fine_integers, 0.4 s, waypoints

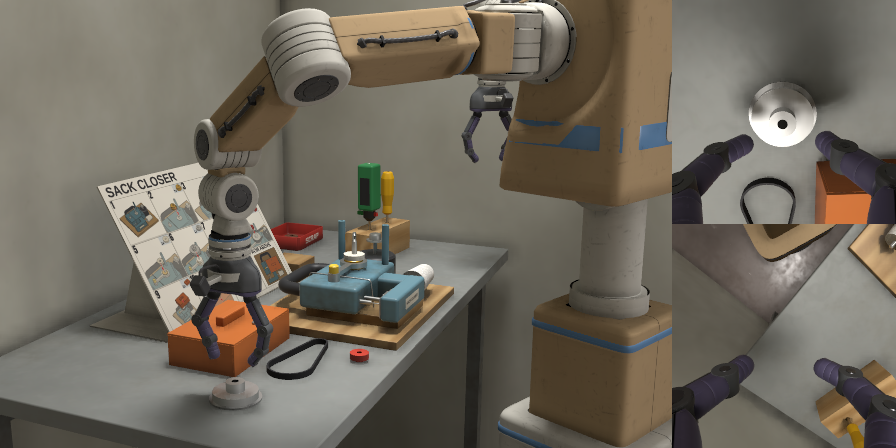R 430 -216 248, 0 0 -100, 48 88 0, 47, tips 0 -32 146, 0 32 147. L 267 573 55, 0 0 -100, 91 41 0, 49, tips 0 33 146, 0 -32 146. Base. Camera -680 1214 512, 73 -65 -23, -67 -75 0
43014,-21557,24757,-7835,-30415,7,4707,0,-3204,14605,0,3162,14669,26743,57256,5526,17071,26360,15,4856,0,3306,14580,0,-3210,14617,0,0,0

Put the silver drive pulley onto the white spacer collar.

43010,-21566,24766,-7839,-30436,-8,4733,0,-3242,14610,0,3203,14675,26714,57203,3200,16877,26428,14,3387,0,2743,14497,0,-2430,14540,-25,18,2
